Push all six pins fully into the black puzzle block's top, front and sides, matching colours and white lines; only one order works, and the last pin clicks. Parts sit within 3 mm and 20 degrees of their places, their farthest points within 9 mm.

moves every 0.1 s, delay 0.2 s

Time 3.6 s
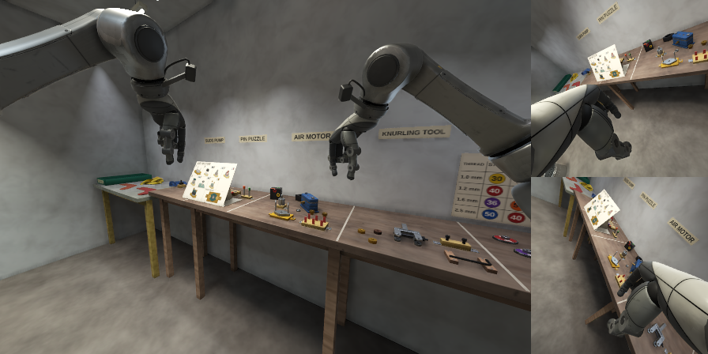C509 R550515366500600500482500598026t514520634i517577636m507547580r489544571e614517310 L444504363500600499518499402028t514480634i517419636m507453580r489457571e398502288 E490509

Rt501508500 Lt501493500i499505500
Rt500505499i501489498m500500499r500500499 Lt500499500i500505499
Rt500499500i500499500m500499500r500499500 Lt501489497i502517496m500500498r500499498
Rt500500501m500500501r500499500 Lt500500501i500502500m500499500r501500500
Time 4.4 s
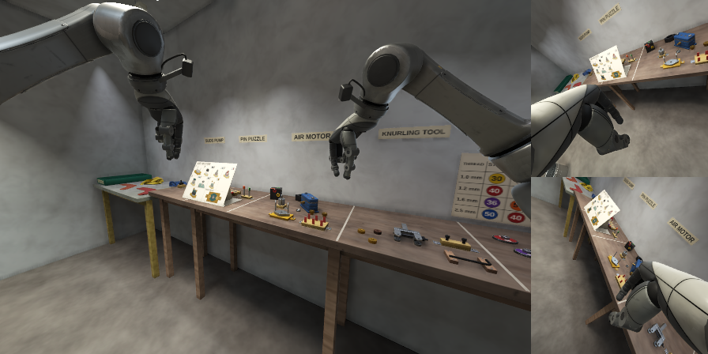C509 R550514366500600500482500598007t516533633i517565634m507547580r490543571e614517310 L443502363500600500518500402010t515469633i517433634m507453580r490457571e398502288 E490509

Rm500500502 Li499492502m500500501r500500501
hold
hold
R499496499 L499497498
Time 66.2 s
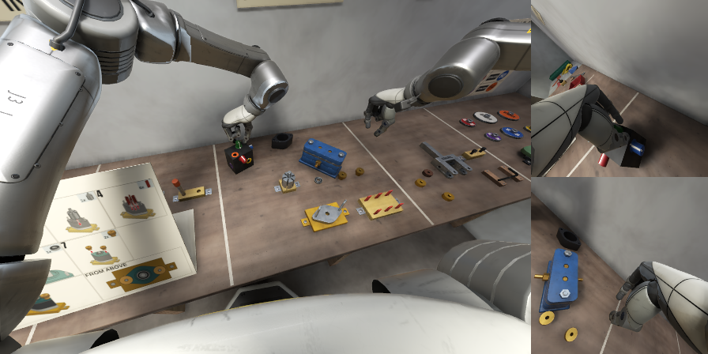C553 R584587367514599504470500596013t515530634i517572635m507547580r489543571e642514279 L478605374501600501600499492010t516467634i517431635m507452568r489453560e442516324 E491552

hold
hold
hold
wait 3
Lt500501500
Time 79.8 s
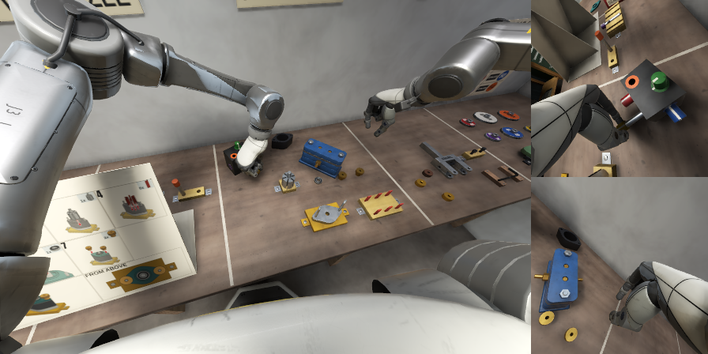C553 R584587366514599504470500596013t515530634i517572635m507547580r489543571e642514279 L493619350529595513574469559004t516463634i517435635m507452568r489453560e433523325 E491552

L494499504t501483494
L494499505t501483494
L494499506t501483494i503516495
L495499505t501483494
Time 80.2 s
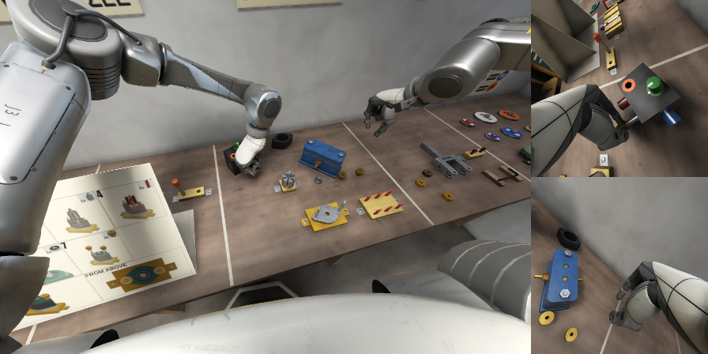C553 R584587366514599504470500596013t515530634i517572635m507547580r489543571e642514279 L491619352529595513574469559004t516463634i517435635m507452568r489453560e432523325 E491552

L495499504t501483494
L496499503t501483494
Lt501483494
Lt501492497i501508497
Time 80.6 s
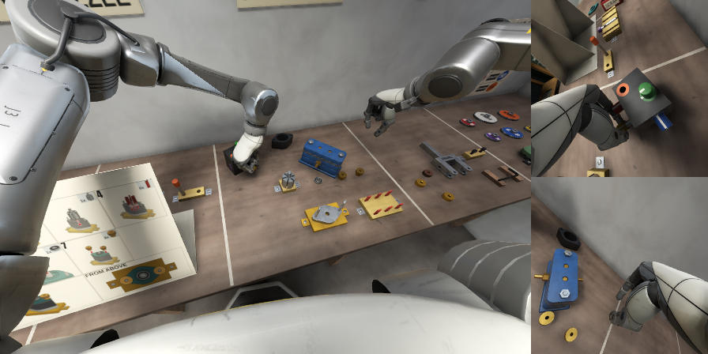C553 R584587366514599504470500596013t515530634i517572635m507547580r489543571e642514279 L489619354529595513574469559004t516463634i517434635m507452568r489453560e431524325 E491552

Lt500501500i500501500
Li500499500
hold
Lt500500499i500499500
Lt500501500i500499500
Lt499505500i500495500m500500501
Lt499506501i499495500m500501506r500502505
Lt499505500r500503507
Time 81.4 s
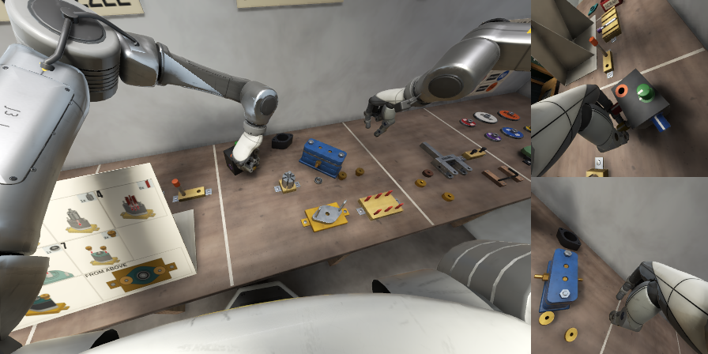C553 R584587366514599504470500596013t515530634i517572635m507547580r489543571e642514279 L489619354529595513574469559009t516466634i517431635m507452568r489453560e431524325 E491552

Li499499500m499500506r500503507
L500500497m499500503r500501506
L503500494
L504500490m500500502r500500503
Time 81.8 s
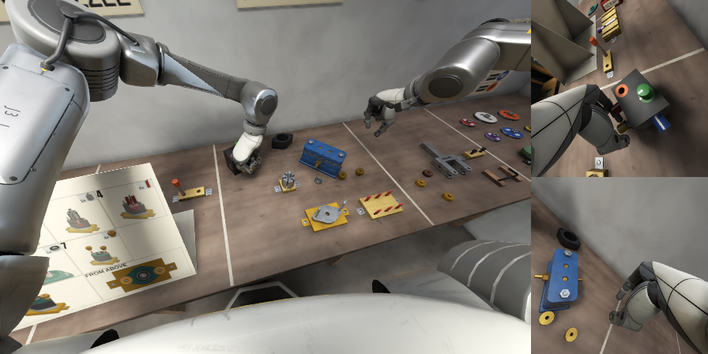C553 R584587366514599504470500596013t515530634i517572635m507547580r489543571e642514279 L489619354529595513574469559015t515471634i516427636m507453575r489457568e431524325 E491552

L503501485m500500502
L498503485m500500502
L490504488m500500502
L487503494m500500502
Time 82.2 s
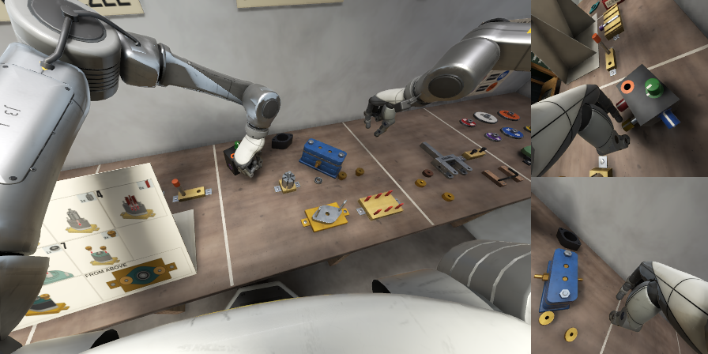C553 R584587366514599504470500596013t515530634i517572635m507547580r489543571e642514279 L491619350529595513574469559015t515471634i516427636m507453577r489457571e431523324 E491552

L489500502m500500502
L492499506m500500502
L493499507
L493499507
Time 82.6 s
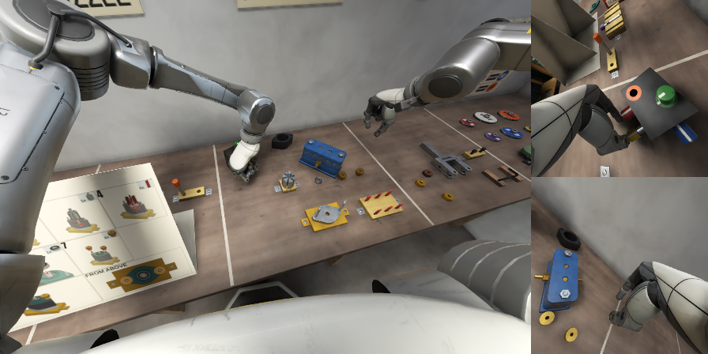C553 R584587366514599504470500596013t515530634i517572635m507547580r489543571e643514279 L487620349529595513574469559015t515471634i516427636m507453579r489457571e427523324 E491552

L493499507
L494499506
L495499504
L497499502t500499501
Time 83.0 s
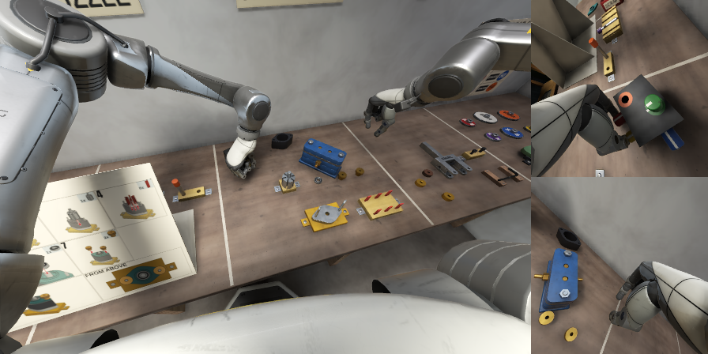C553 R584587366514599504470500596013t515530634i517572635m507547580r489543571e642514279 L484620352529595513574469559015t515471634i516427636m507453580r489457571e426524324 E491552

hold
hold
L498500500
Lt501497499
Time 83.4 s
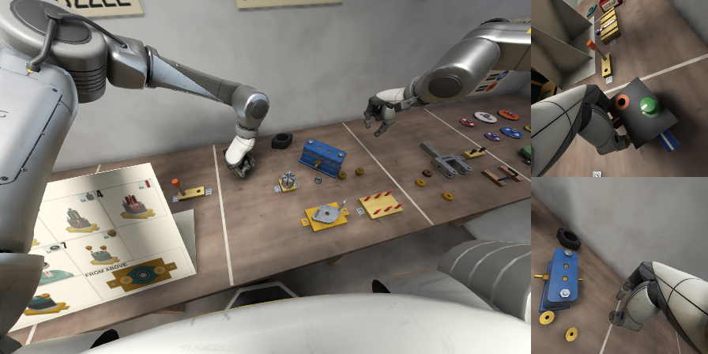C553 R584587367514599504470500596013t515530634i517572635m507547580r489543571e642514279 L484620353529595513575469559016t515472635i516427636m507453580r489457571e426524324 E491552

hold
hold
L501498496t501496499i500502500
L504495492500500500500
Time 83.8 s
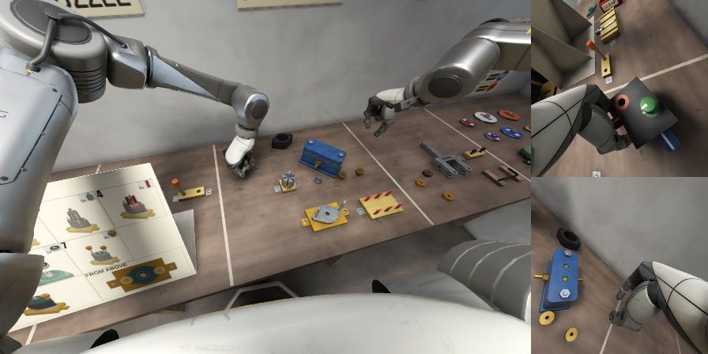C553 R584587366514599504470500596013t515530634i517572635m507547580r489543571e642514279 L484620353529595513574469559015t515471635i516427636m507453580r489457571e426524324 E491552

L508485488
L509473486500501500500t500501500
L501461489501502500500e497474492
L489457494500504499500e488472489
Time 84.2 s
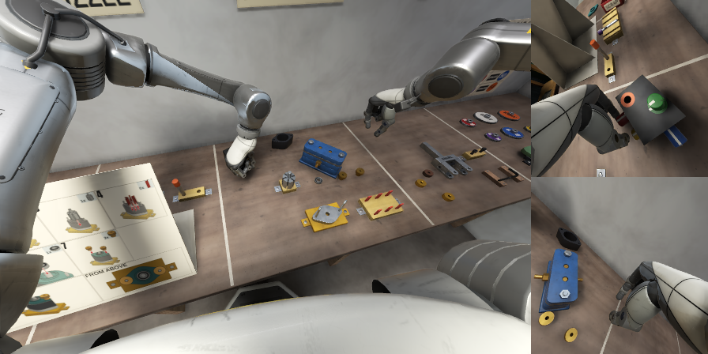C553 R585587366514599504470500596013t515530634i517572635m507547580r489543571e643514279 L486616350529595513575469559011t516468634i516429636m507453580r489457571e427520323 E491552

L472465495500505499500
L457477495500505499500
L449488494500505499500
L447495494499506499500
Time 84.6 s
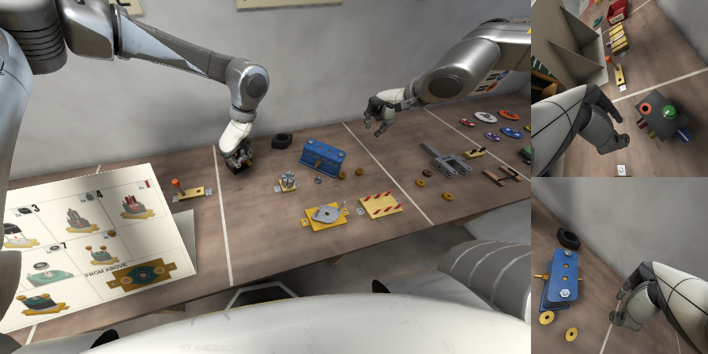C553 R584587366514599504470500596013t515530634i517572635m507547580r489543571e642514279 L479601347530594513578468554012t515469634i517429636m507453580r489457571e415509317 E491552

L448499492499506500500
L449500491500505500500e462497478
L449499488500505499500e462496475
L449499485500506499500e461498472
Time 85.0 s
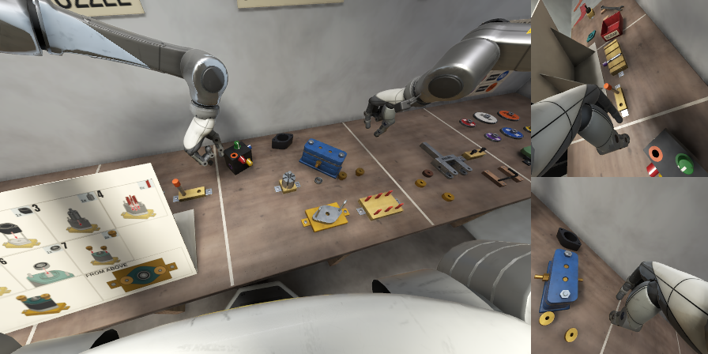C553 R585587366514599504470500596013t515530634i517572635m507547580r489543571e643514279 L457599344533594509581467547012t515469634i517429636m507453580r489457571e397507307 E491552

L449499482500506500500e463499470
L451500480500505500500e465500468
L453499477500505500500e466501465
L454499474500506500500e467501462
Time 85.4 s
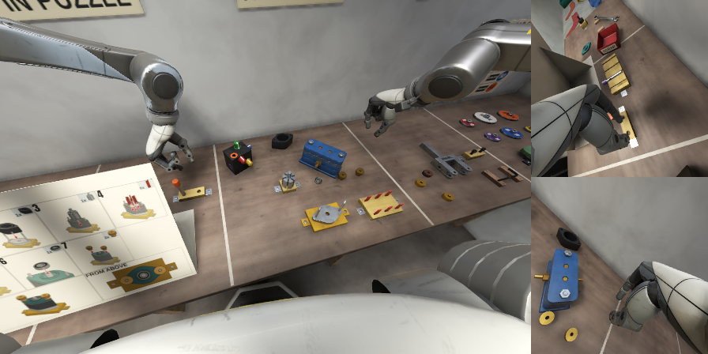C553 R585587366514599504470500596013t515530634i517572635m507547580r489543571e643514279 L435599338535593507585465540012t515469634i517429636m507453580r489457571e380506293 E491552

L455499472499506499500e469502460
L456500471499505499500
L457501470500505500500
L459504470500505500500
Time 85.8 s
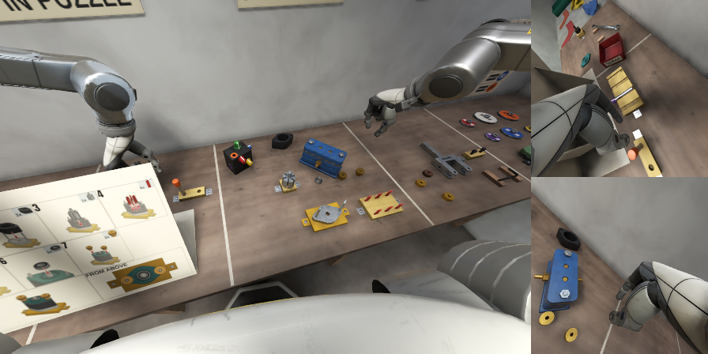C553 R585587367514599504470500596013t515530634i517572635m507547580r489543571e643514279 L416599327537593504587464533012t515469634i517429636m507453580r489457571e365507274 E491552

L465515474499505500500
L474525481499504500500
L486525490500503500500
L495519496
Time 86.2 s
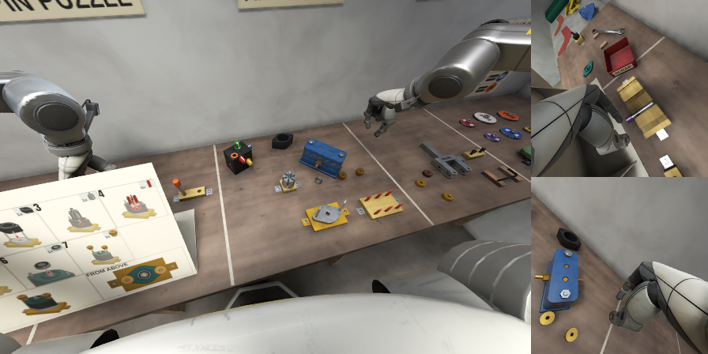C553 R585587367514599504470500596013t515530634i517572635m507547580r489543571e643514280 L400603316538592501589463526012t515469634i517429636m507453580r489457571e357512259 E491552

L499510499e502500506
hold
L501499499500500500500
hold
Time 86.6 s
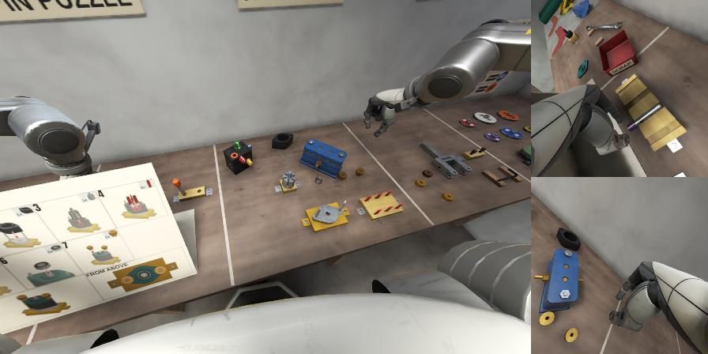C553 R585587367514599504470500596013t515530634i517572635m507547580r489543571e643514279 L397610314539592500589463525012t515469634i517429636m507453580r489457571e357513259 E491552

hold
hold
L500499500
hold
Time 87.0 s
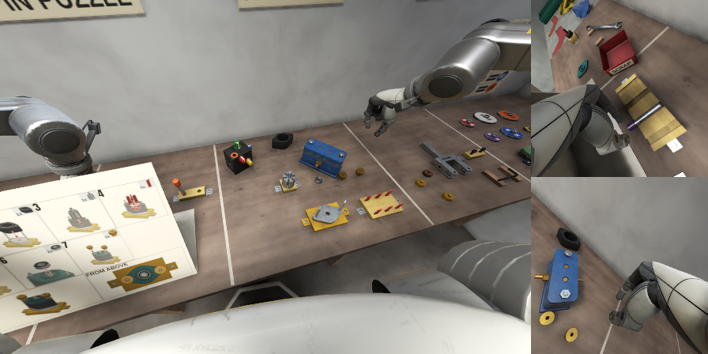C553 R585587367514599504470500596013t515530634i517572635m507547580r489543571e643514279 L398610314539592500589463525012t515469634i517429636m507453580r489457571e357513260 E491552

hold
hold
L500503499
L500507499
L500511499
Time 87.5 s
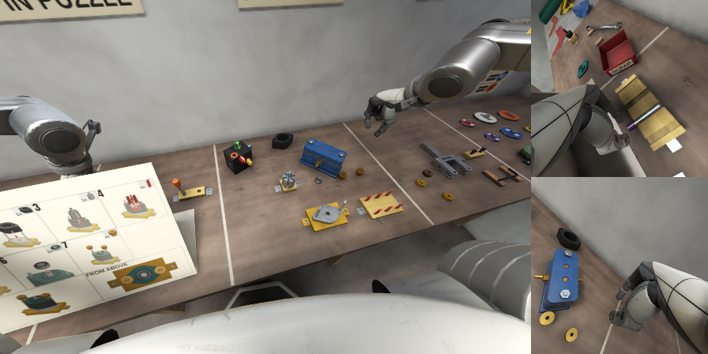C553 R585587367514599504470500596013t515530634i517572635m507547580r489543571e643514280 L398611314539592500589463525012t515469634i517429636m507453580r489457571e357513260 E491552

L500514499
L500515499
L500513499
L500511499
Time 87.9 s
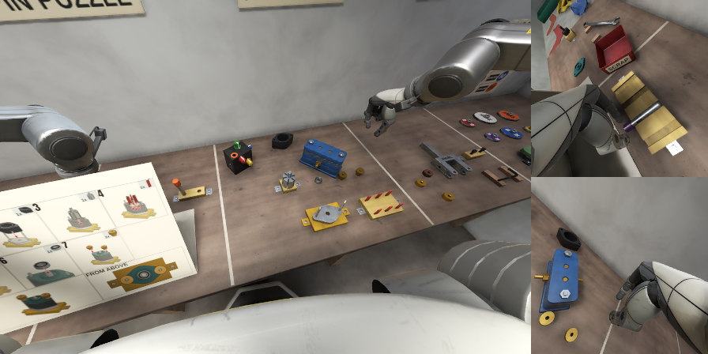C553 R585587367514599504470500596013t515530634i517572635m507547580r489543571e643514279 L398617314539592499589463525012t515469634i517429636m507453580r489457571e357515263 E491552

L500509498
L500507498
L500504499
hold
